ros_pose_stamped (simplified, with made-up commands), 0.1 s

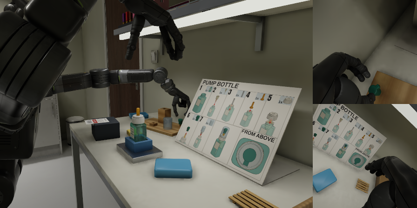R 394 -348 360, 0 0 -100, 100 0 0, 96, tips 15 -12 123, 21 106 124, 4 106 125, -13 107 122, -28 104 102. L 742 107 81, 0 0 -100, -97 26 0, 31, tips 15 -24 124, 23 -70 125, 6 -70 126, -10 -40 66, -21 -39 60. Base. Camera 175 -870 347, 39 90 -19, 92 -40 -1
right_pose: {position: {x: 0.3944, y: -0.3479, z: 0.3599}, orientation: {x: -0.708, y: -0.707, z: 0.000, w: 0.001}}
right_gripper: {position: 0.0960}
right_thumb: {thumb_x: 0.0149, thumb_y: -0.0120, thumb_z: 0.1231}
right_index: {index_x: 0.0211, index_y: 0.1056, index_z: 0.1242}
right_middle: {middle_x: 0.0039, middle_y: 0.1063, middle_z: 0.1253}
right_ring: {ring_x: -0.0125, ring_y: 0.1067, ring_z: 0.1216}
right_little: {little_x: -0.0281, little_y: 0.1044, little_z: 0.1022}
left_pose: {position: {x: 0.7417, y: 0.1073, z: 0.0807}, orientation: {x: -0.609, y: 0.794, z: 0.002, w: 0.001}}
left_gripper: {position: 0.0307}
left_thumb: {thumb_x: 0.0150, thumb_y: -0.0240, thumb_z: 0.1242}
left_index: {index_x: 0.0234, index_y: -0.0696, index_z: 0.1251}
left_middle: {middle_x: 0.0064, middle_y: -0.0698, middle_z: 0.1255}
left_ring: {ring_x: -0.0098, ring_y: -0.0403, ring_z: 0.0660}
left_little: {little_x: -0.0209, little_y: -0.0388, little_z: 0.0596}
base: {forward: 0.0000, left: 0.0000, turn_left: 0.000}

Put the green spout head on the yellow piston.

right_pose: {position: {x: 0.3945, y: -0.3477, z: 0.3600}, orientation: {x: -0.708, y: -0.707, z: 0.000, w: 0.000}}
left_pose: {position: {x: 0.7414, y: 0.1087, z: 0.0760}, orientation: {x: -0.610, y: 0.792, z: -0.001, w: 0.000}}
left_gripper: {position: 0.0311}
left_thumb: {thumb_x: 0.0152, thumb_y: -0.0242, thumb_z: 0.1243}
left_index: {index_x: 0.0234, index_y: -0.0698, index_z: 0.1251}
left_middle: {middle_x: 0.0063, middle_y: -0.0697, middle_z: 0.1258}
left_ring: {ring_x: -0.0098, ring_y: -0.0404, ring_z: 0.0663}
left_little: {little_x: -0.0206, little_y: -0.0388, little_z: 0.0597}
base: {forward: 0.0000, left: 0.0001, turn_left: 0.000}
